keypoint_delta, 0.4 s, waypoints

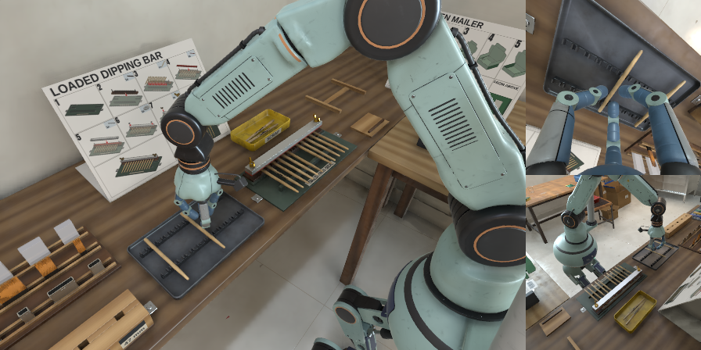R -124 577 491, -1 100 0, -65 0 -76, 20, tips 0 -18 146, 15 9 147, -15 9 146. Base. Camera 634, 1 68 73, 100 -2 0

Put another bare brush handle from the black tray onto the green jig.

R485535497504499502497499496t500501500i500500500m500500500 B500500500
